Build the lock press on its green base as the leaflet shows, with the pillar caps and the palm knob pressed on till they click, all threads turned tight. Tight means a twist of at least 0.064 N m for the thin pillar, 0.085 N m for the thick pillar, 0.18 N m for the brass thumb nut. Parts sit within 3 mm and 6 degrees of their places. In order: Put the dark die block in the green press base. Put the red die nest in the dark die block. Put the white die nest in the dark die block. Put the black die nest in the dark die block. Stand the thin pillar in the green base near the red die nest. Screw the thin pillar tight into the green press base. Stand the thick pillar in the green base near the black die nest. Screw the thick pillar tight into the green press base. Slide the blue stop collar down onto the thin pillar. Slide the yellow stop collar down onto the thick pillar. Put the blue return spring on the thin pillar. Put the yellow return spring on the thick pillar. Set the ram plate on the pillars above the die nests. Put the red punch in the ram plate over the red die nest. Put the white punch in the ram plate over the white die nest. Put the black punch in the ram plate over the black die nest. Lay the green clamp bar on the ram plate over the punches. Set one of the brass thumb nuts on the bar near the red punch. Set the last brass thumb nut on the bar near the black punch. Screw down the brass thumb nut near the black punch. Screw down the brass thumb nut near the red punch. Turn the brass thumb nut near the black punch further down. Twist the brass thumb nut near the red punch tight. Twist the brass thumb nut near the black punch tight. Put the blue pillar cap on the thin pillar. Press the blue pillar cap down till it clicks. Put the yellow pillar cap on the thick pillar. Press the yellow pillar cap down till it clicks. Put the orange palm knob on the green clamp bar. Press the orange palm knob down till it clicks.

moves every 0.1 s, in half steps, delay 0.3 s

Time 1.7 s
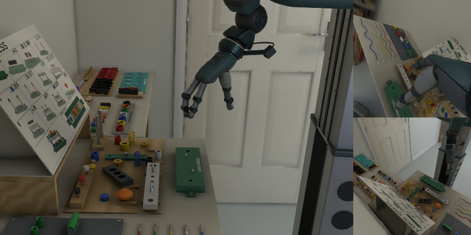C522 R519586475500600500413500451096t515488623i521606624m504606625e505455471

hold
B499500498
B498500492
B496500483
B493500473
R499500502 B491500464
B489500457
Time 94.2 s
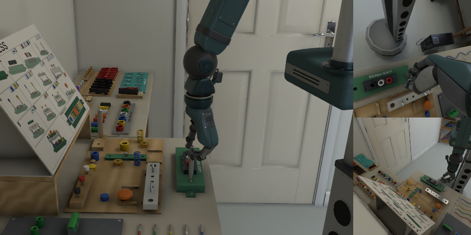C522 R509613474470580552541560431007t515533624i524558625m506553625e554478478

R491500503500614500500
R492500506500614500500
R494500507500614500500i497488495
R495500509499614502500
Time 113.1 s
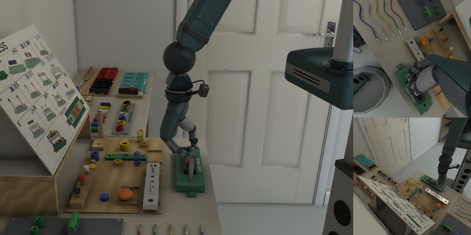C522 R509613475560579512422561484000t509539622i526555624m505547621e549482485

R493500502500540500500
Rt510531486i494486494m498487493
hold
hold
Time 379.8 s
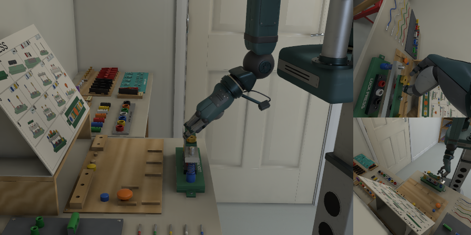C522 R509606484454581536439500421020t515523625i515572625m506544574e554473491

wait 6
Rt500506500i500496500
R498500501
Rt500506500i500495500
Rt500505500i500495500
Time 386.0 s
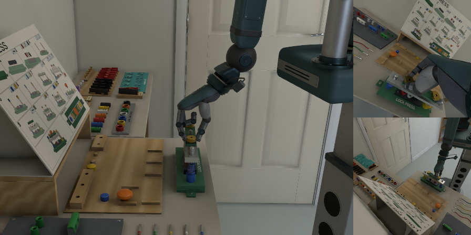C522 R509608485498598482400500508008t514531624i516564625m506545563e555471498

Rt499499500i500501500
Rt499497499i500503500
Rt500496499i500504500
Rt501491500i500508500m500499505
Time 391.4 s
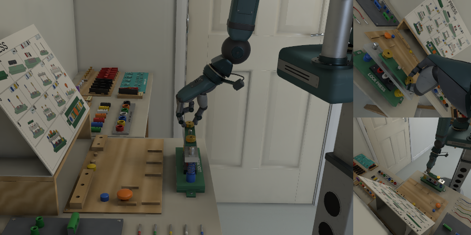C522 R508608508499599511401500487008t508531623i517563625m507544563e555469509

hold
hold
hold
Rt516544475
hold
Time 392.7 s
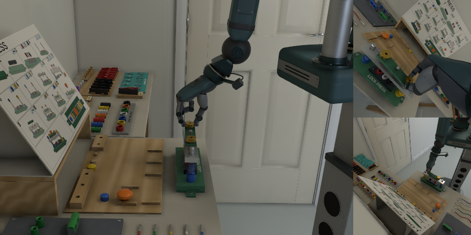C522 R508608508499600508400500492009t514530624i515563625m507545563e555469509

R501498504489516501500
R501500504492514500500
R501500504494510500500t514545474
hold
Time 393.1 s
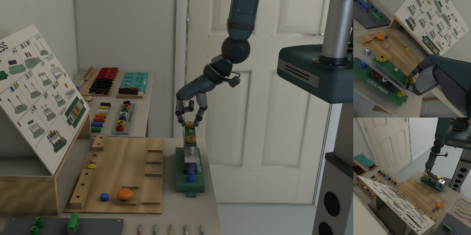C522 R508608508500600501400500503009t513530624i515563625m507545563e555469510

hold
R501498504496506501500
R501498504493512502500
R502500507491514502500
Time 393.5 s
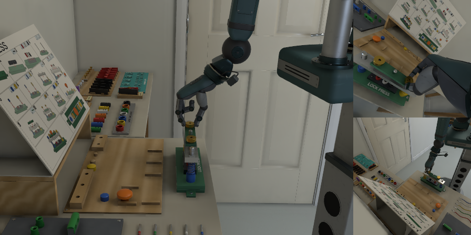C522 R508608508500600496400500509009t513530624i515563625m507545563e555470510

R502500507489516501500
R503500505489516501500
R502500507489516503500
R502500507489516503500
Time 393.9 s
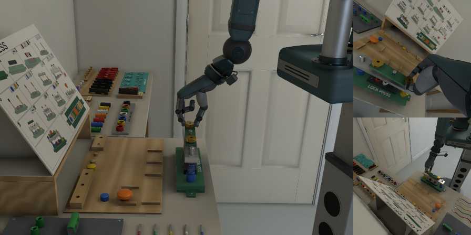C522 R508608508499600493401500515009t513530624i515563625m507545563e555470511

R503500505491514502500t515545474i509460478
R503500505494510500500
hold
hold
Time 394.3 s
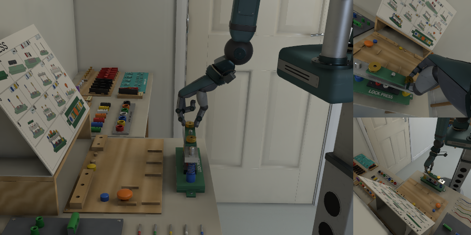C522 R508608508496599485403500525009t513530624i515563625m507545563e554470511

Rt513535484i506468485
R501498504t505513497i502488497
Rt500499500i500501500
Rt500497500i500503500
Rt500496500i499505500
Rt502490500i500509500m500499505
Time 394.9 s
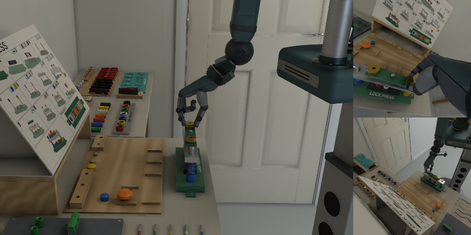C522 R508608508495598483404500529009t513530624i516564625m507545563e554470511

Rt502492500m500499506
Rt502495500i500502500m500500506
R500500500t501500500m500500506
Rm500500505
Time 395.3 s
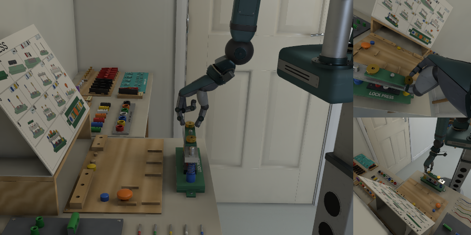C522 R509608509495598483404500529017t513525624i515570625m507545564e555470512

R500498500m500499504
R500488500
R500476500
R502470501
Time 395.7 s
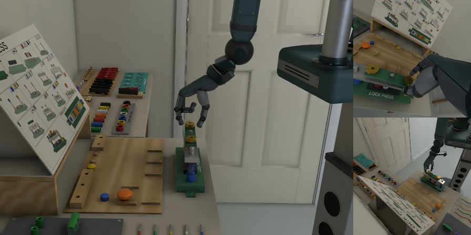C522 R509608509495598483404500530022t515521624i515572625m507544572e555470512

R502472501
R500482500
hold
hold
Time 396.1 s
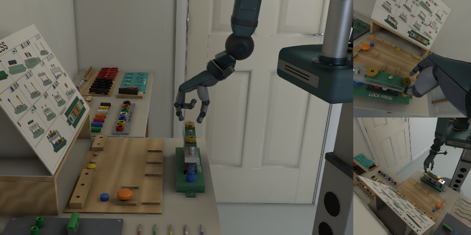C522 R508605509495598483404500530022t515521624i515572625m507543574e558467512

hold
R489492488504492501500t500504500i500495499
R476486474508482502500t502519496i502481495m500500498
R461486462512474501500t501506499i501493499m499500500
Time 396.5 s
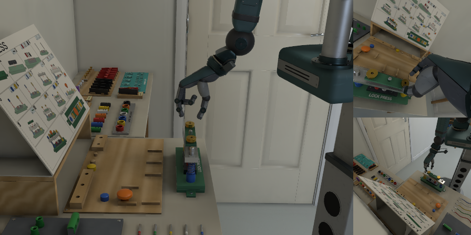C522 R509602509495598483404500530022t515521624i515572625m507543574e560465511

R453492453514470502500t502521494i503481494m500500498
R449494447516468503500t499492502i498510503m500500502
R448496443516466503500
R449496441516466503500
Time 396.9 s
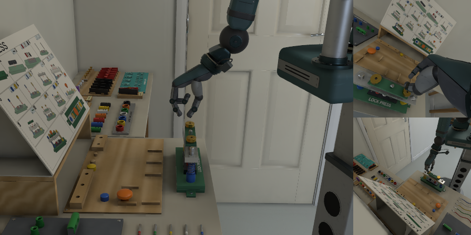C522 R504600504496599488402498519004t516533622i517560623m506543573e560464509

R449498441515466505500
R446498442517468505500i500501500
R446500442517468505500
R449500441517468505500
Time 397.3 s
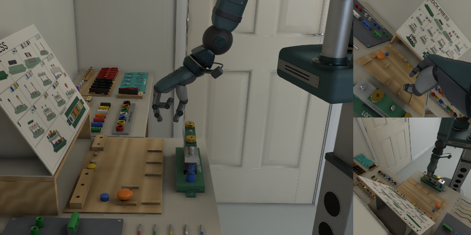C522 R492599492496600500401496491015t515526624i515569626m507543575e558467503

R447502439517468507500
R445506438517468507500
R445514438517468507500
R445522438517468507500
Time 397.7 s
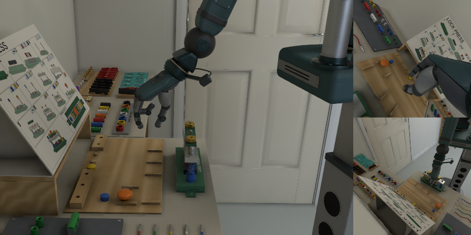C522 R480599481491599511406495466016t515525624i515569626m507543575e555471497

R445532438516468509500
R449550441516470509500
R453568447516474509500
R463584456513478506500
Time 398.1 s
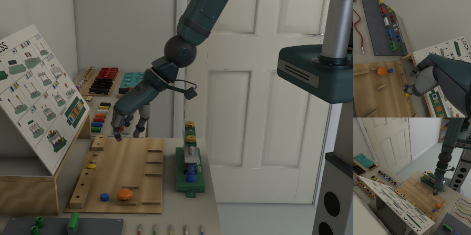C522 R468603469483596521417497445017t515525624i515569626m507543575e549479491

R474592467509486505500
R487584481503492503500
R494568492501496502500
R499538498
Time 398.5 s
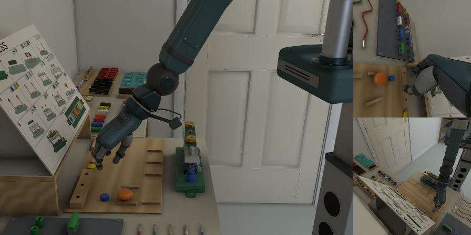C522 R458618459474593527428501431017t515525624i515569626m507543575e542495484

R502514499
hold
hold
hold
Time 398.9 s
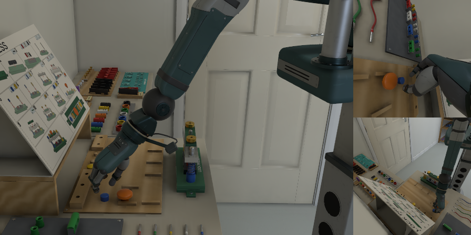C522 R456629457473592528430501429017t515525624i515569626m507543575e538508482

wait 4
R498512501
R498526501
R498532501
R499528502
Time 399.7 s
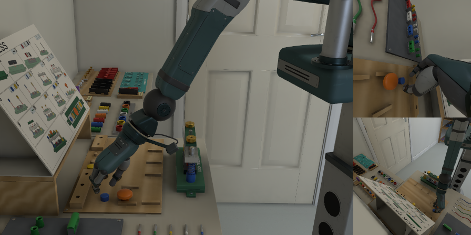C522 R457630457472592528430500429017t515525624i515569626m507543575e538508482

R502518501
hold
hold
hold
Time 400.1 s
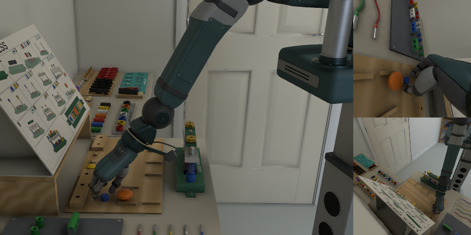C522 R456635457473592528430501429017t515525624i515569626m507543575e537513482

Rt500505500i500495500
hold
Rt500505500i500494500
Rt500504500i500494500
Rt500504500i500494500
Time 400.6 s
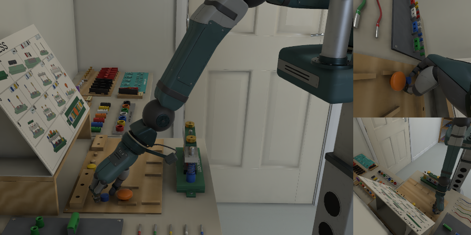C522 R456636457472592528430500429013t515527624i515567626m507543575e537514482

Rt500501500i500497499
Rt500506498i501493497m500500498
Rt501512496i502489495m500500497
R500486500t501514496i502488496
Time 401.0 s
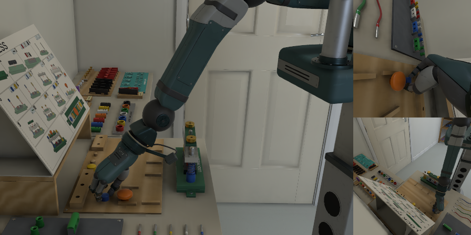C522 R456636457472592528430500429008t515530625i515563626m507543575e537514482

R502462501m500500497
R505436504m500500497
R515414506m500500497
R526406510m500500497
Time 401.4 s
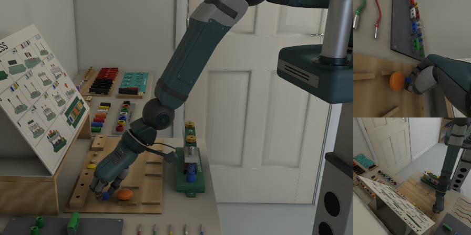C522 R456634457473592528430500429007t515530624i516561625m507543572e537513482

R542408514
R557422519m500500497
R574438526
R585456529500502500500m500500497
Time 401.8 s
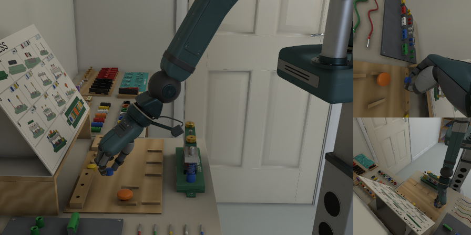C522 R459619458472592528430500429007t515531624i515561625m507544569e541498483

R592474533
R594488534m500501497
R596498535
R595502532
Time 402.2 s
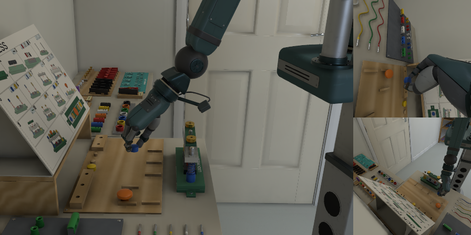C522 R476604464472592527430499429007t515531624i515561625m507544565e550480486

R593504531
R583508529
R568512524
R544510515
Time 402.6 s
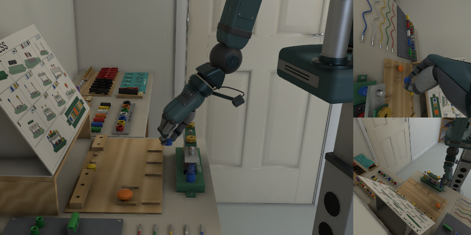C522 R496604470472592527430499429007t515531624i515561625m507545563e556472488

R519504508
R505502504
hold
R500500500
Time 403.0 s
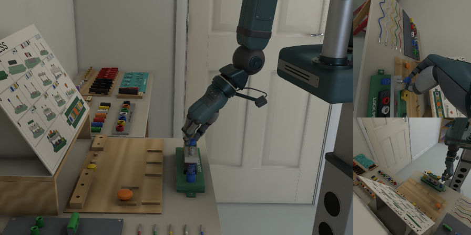C522 R509606475472592527429500429007t515531624i515561625m507545563e558469489

hold
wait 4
R501508498
R502516499
R502520501
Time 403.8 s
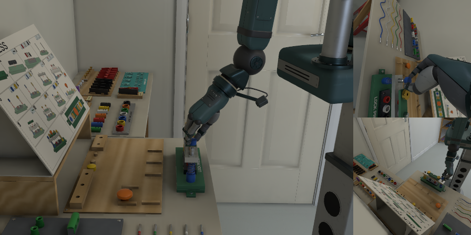C522 R509606475472592528429500429007t515531624i515561625m507545563e558469489

R500516500500500500500
R500510500
hold
hold
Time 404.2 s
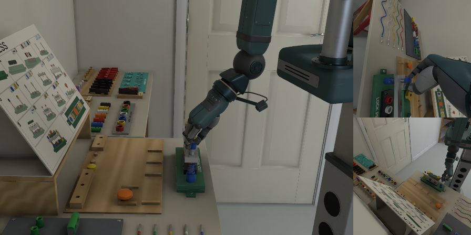C522 R509609475472592528429500429007t515531624i515561625m507545563e556472488

hold
Rt501506498i501494498
Rt499500500i500499500
Rt500498500i500502500
Rt500496500i500504500
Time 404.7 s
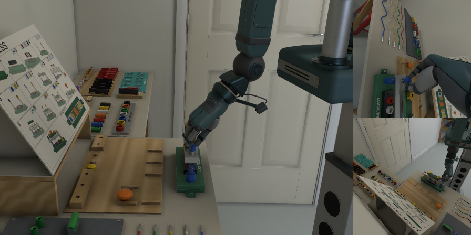C522 R509610475472592527429500429007t515531624i515561625m507545563e555473488

Rt500496500i500504500
hold
Rt500499500i500502500m500499505
Ri500502500m500498507
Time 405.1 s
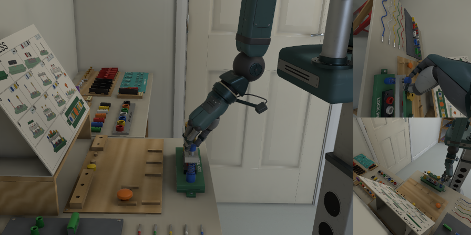C522 R509610475472592527429500429012t515528624i515564625m507545563e555473488

Rm499499509
hold
R500488500m500501504
R500468500
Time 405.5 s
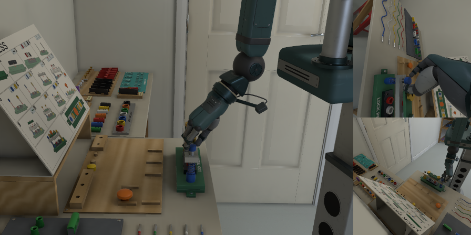C522 R509610475472592527429500429014t515526624i515568625m507543568e555473488

R502452501497506497500m500500502
R501446502492514493500
R498460501488518492500
R498490501489516495500
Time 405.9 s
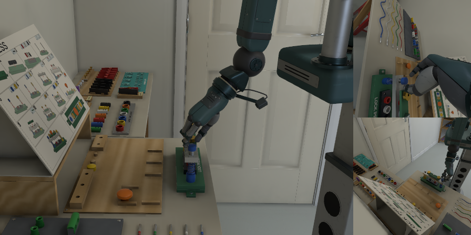C522 R509607475472592527429500429015t515526624i515568625m507543573e557470488

R498508501493510496500
R498508501497506497500
hold
hold
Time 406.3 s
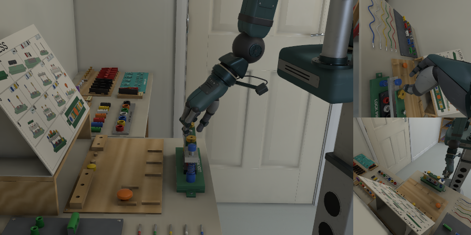C522 R509600475480595523422498438015t515526624i515568625m506543574e563464491

hold
Rt500496501i500505501m500500504
Rt500484502i502517502m499503520
Rt500472501i505528501m498524542
Rt501468498i505530498m499555545
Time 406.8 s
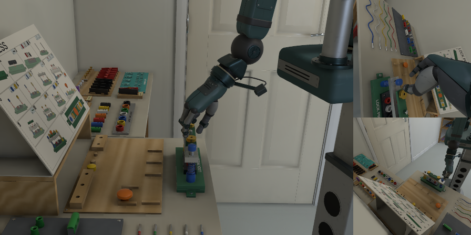C522 R509600475481596522421498439015t515526624i515568625m506543574e562465491

Rt501476497i506521497m501555530
Ri505510497m502541509
Rm502519500
hold
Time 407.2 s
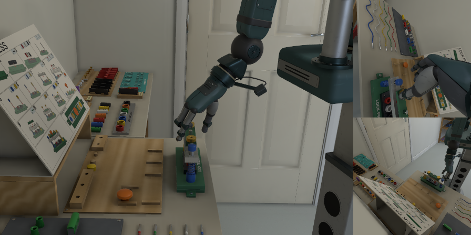C522 R509600475481596522421498439064t515501626i519595627m504564616e562465491

Rt500505501i500496500m500493500
R500496500t500511501i500491500m500488500
R500492500498502499500t500515501m500488500
R502490501498504499500t500513500m500488500
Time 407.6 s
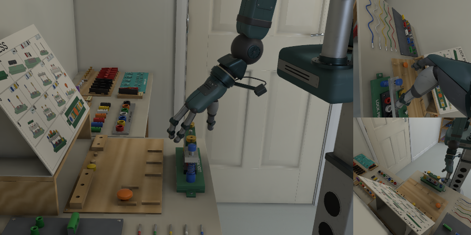C522 R509600475481596522421498439096t515488623i524602626m506605625e562465491

R502492501496504499500t499511500i500494499m500488500
R500494500495506496500t499512500i500491500m500488500
R498494501495508496500t500513500i500490500m500488500
R498494501495510496500t500511500i500490500m500488500
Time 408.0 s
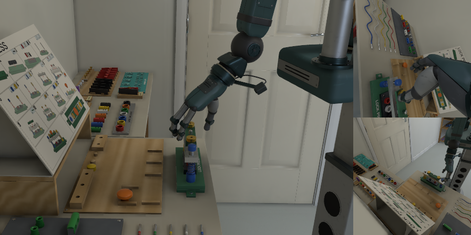C522 R509599475481596521420498440074t516503625i524592626m506592625e563464491

R499494502493510496500t500509500i500489500m500489500
R499496502493510496500t500508500i500488500m500495500
R499498502495510496500t500502500i500494500m500496500
R499498502495508496500t500503500i500495500
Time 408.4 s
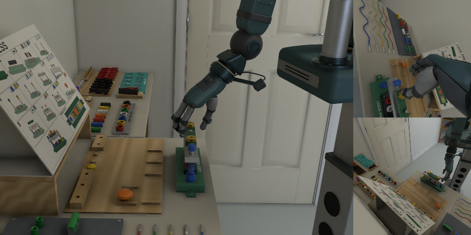C522 R509598475485597519417498445047t515517625i524581626m506577625e564463492

R500498500495510496500t500502499i500497499m500497499
R500500500493510496500t501507499i500495499m500496499
R499500502493510496500t500501500i500499500m500501500
R499500502495510496500
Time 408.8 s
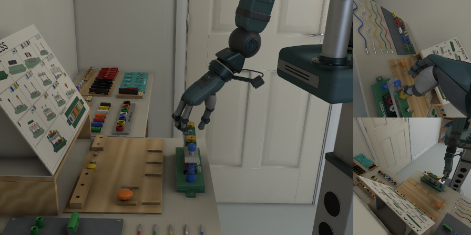C522 R509597475489598515413498451033t515522625i524571626m506570625e565462492

R499500502494510498500
R499502502494510498500i500501500
R499502502493510496500
R500502500493510496500
